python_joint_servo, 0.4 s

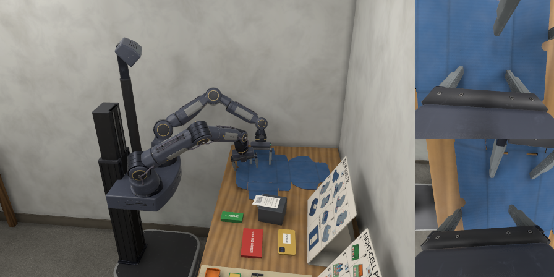R joints -19 67 25 70 -44 51 -40, 534 138 42, 13 23 -97, 98 12 16, 110. L joints 17 57 11 62 -5 61 -98, 607 232 18, 1 -41 -91, -100 -2 0, 98. Torso joints 476. Base. Camera 711 -1629 1127, -19 87 -45, 98 18 -6
right.servo_j([-0.329, 1.164, 0.433, 1.230, -0.763, 0.882, -0.704])
right.gripper.move(0.110)
left.servo_j([0.305, 0.993, 0.187, 1.087, -0.092, 1.073, -1.710])
left.gripper.move(0.098)
torso.move(0.476)
base.move(0.000, 0.000, 0.000)

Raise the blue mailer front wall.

right.servo_j([-0.514, 1.117, 0.252, 1.273, -0.896, 0.856, -0.424])
right.gripper.move(0.060)
left.servo_j([0.309, 1.003, 0.186, 1.102, -0.097, 1.055, -1.719])
left.gripper.move(0.100)
torso.move(0.475)
